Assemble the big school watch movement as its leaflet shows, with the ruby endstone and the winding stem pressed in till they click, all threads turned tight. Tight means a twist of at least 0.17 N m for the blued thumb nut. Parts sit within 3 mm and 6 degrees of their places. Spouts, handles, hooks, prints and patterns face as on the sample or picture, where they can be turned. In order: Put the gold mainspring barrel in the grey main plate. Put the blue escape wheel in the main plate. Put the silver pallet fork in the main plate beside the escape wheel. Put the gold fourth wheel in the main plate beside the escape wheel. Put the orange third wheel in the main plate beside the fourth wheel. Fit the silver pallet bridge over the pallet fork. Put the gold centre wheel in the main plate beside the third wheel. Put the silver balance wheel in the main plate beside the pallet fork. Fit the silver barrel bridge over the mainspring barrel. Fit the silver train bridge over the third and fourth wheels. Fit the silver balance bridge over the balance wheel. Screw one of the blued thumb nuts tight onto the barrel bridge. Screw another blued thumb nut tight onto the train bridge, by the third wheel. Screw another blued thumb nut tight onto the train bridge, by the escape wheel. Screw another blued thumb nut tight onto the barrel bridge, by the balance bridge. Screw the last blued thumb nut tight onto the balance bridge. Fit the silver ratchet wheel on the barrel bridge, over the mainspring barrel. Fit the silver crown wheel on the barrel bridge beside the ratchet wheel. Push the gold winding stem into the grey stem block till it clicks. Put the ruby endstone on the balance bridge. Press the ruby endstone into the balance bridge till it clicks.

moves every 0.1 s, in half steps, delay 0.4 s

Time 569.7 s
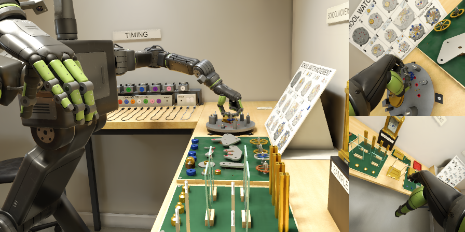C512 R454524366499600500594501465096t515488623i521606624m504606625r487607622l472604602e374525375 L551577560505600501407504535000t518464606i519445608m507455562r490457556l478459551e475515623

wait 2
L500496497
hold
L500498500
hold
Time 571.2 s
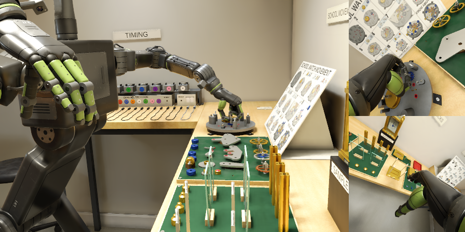C512 R454524366499600500594501465096t515488623i521606624m504606625r487607622l472604602e374525375 L552580560505600502407504535000t518464606i519445608m507455562r490457556l478459551e476515623

hold
L499502502
L499506502
L499506502
hold
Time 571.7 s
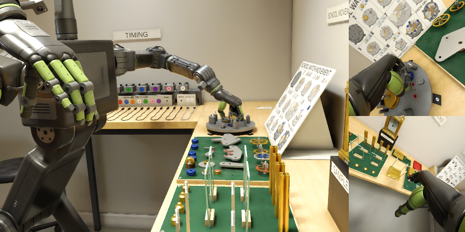C512 R454524366499600500594501465096t515488623i521606624m504606625r487607622l472604602e374525375 L552581560505600502407504535000t518464606i519445608m507455562r490457556l478459551e476515623

hold
Lt501497498i500503499
Lt500501500i500501500
Lt500502500i500498500
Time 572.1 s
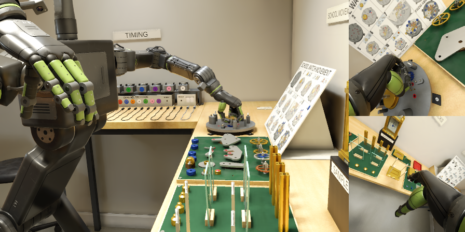C512 R454524366499600500594501465096t515488623i521606624m504606625r487607622l472604602e374525375 L551582560506600502407504535000t518464606i519445608m507455562r490457556l478459551e476515623

Lt500504500i500495500
Lt500506502i499492500m500501503r500501502l500501501
Lt500504500i499493500m500501507r500504503l501503503
Lt500501500i499496500m500501509r500502506l500502505
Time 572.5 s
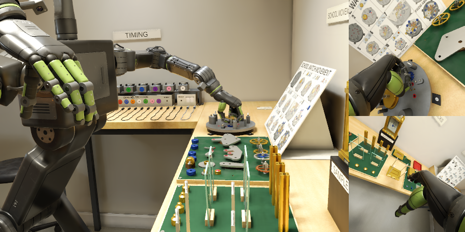C512 R454524366499600500594501465096t515488623i521606624m504606625r487607622l472604602e374525375 L551582560505600502407504535000t518464606i519445608m507455562r490457556l478459551e476515623

Lt500499499i499499500r500501504
L500492500m500500505r500500503l500500502
L500480500r500500502l501500502
L500462500r500500502
